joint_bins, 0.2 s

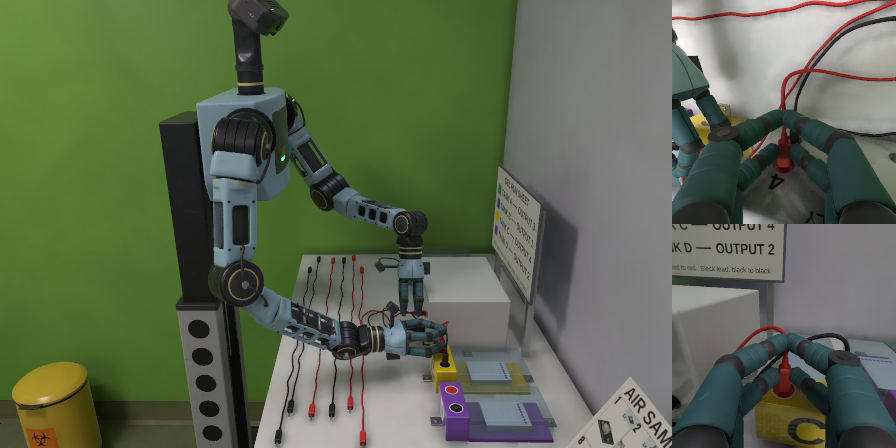R joints -8 21 -32 72 46 37 63, 490 -195 99, 99 15 -3, 15 -99 5, 0, tips 19 -2 130, 19 7 131, -19 11 130, -19 -11 130. L joints 28 -2 -49 70 32 -78 -44, 435 -73 98, 0 -30 -95, -2 95 -30, 0, tips 19 4 130, 19 -6 131, -19 -11 130, -19 11 130. Torso joints 856. Base. Camera 322 -1250 763, -6 94 -34, 100 5 -2

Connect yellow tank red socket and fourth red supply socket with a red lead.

127 128 128 129 128 128 128 0 128 128 128 128 128 128 128 128 128 128 128 128 128 128 128 129 128 128 128 0 128 128 128 128 128 128 128 128 128 128 128 128 128 128 128 128
